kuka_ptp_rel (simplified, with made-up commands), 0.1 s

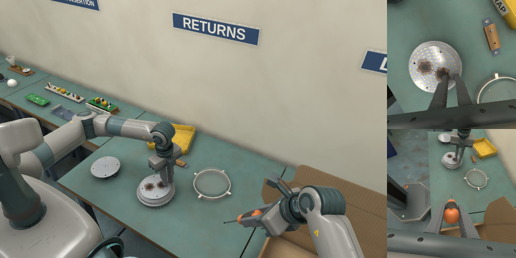R joints 99 89 -80 126 -58 77 -36, 420 -349 272, 15 55 -82, 97 -26 0, 32. L joints 73 22 -78 107 -103 100 159, 542 45 59, 0 0 -100, 97 -24 0, 19. Torso joints 664. Base. Camera -49 -470 968, 65 42 -63, 54 -84 -1

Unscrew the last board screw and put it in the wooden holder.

R: GRIP(0.0)
L: PTP_REL {A1 0.42, A2 0.19, A3 -0.61, A4 -0.03, A5 0.44, A6 -0.73, A7 -8.92}
